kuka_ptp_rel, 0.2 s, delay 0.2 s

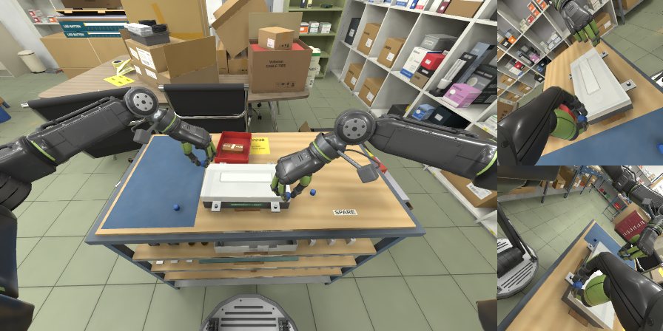R joints 91 53 -89 116 114 -62 -40, 372 -106 108, 0 0 -100, -13 99 0, 8, tips 15 34 124, 24 55 126, 6 58 126, -10 42 56, -22 42 51. L joints 84 47 -79 91 111 -69 -42, 493 145 110, -1 -1 -100, -13 99 0, 9, tips 15 -36 124, 24 -58 125, 6 -61 125, -10 -42 56, -22 -42 51. Torso joints 381. Base. Head 0 46. Camera 104 0 501, 69 0 -72, 0 -100 0

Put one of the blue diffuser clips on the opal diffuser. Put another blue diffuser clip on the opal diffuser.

R: PTP_REL {A1 -0.11, A2 -0.33, A3 -0.09, A4 0.07, A5 -0.37, A6 0.25, A7 0.38}
R: GRIP(0.0)
L: PTP_REL {A1 -0.52, A2 -2.88, A3 -0.09, A4 -2.95, A5 -0.68, A6 0.46, A7 -0.39}
L: GRIP(0.0)
L: SET_index({index_x -0.9, index_y -0.2, index_z -0.8})
